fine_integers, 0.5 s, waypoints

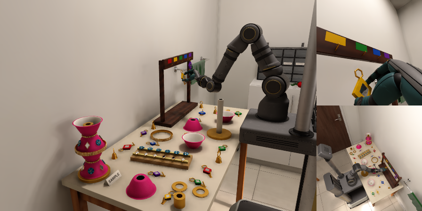R 553 -93 255, 96 -4 -27, 15 -75 64, 21, tips 13 13 105, 12 55 106, 5 38 53. Base. Camera 18 1214 537, 46 -83 -31, -88 -47 -3
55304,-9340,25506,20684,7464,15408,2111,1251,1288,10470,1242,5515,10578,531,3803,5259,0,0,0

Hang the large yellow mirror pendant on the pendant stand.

55569,-3909,30792,17986,6436,18017,574,1338,2674,10279,1485,4277,10262,530,3806,5252,-4,6,1
